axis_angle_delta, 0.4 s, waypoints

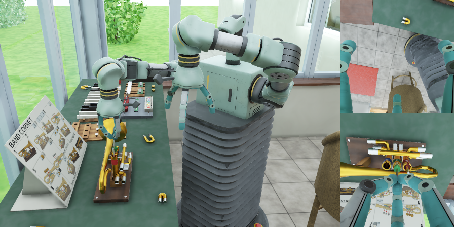R 606 -115 217, -1 0 -100, 93 36 -1, 0, tips 0 -8 147, 8 4 147, -7 4 148. L 516 153 361, 0 0 -100, 0 -100 0, 142, tips 0 82 147, 71 -41 147, -71 -41 147. Base. Camera 1134 663 735, -66 -62 -43, -69 73 0

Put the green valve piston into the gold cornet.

right position: -0.1 -0.1 -0.1; gripper: 0.0; thumb: 0.0 0.6 -0.3; index: -0.7 -0.4 -0.4; middle: 0.8 -0.5 -0.4
left position: 0.0 0.0 0.0; rotation: 0.98 0.20 -0.04 0.1
base: 0.0 0.0 0.0
